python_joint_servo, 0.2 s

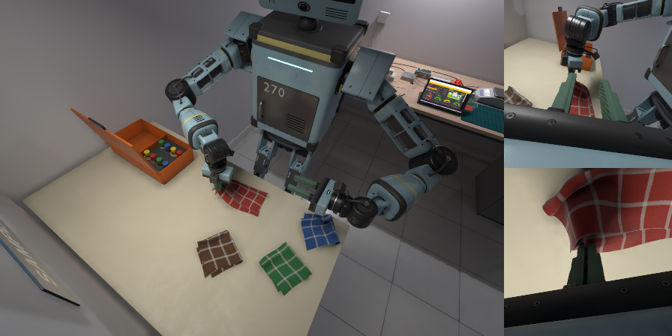R joints 73 24 -89 93 66 -83 -125, 420 -83 69, 0 -1 -100, -28 96 -1, 2. L joints 37 64 -46 104 -27 59 -95, 376 201 260, -1 -100 -10, -100 1 -1, 34. Torso joints 518. Base. Camera 850 306 831, -58 -33 -74, -54 84 6
right.servo_j([1.266, 0.411, -1.548, 1.621, 1.159, -1.453, -2.190])
right.gripper.move(0.002)
left.servo_j([0.650, 1.121, -0.798, 1.809, -0.477, 1.025, -1.650])
left.gripper.move(0.034)
torso.move(0.518)
base.move(0.000, 0.000, 0.000)

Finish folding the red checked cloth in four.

right.servo_j([1.310, 0.420, -1.524, 1.695, 1.190, -1.509, -2.174])
right.gripper.move(0.001)
left.servo_j([0.649, 1.120, -0.799, 1.808, -0.478, 1.025, -1.650])
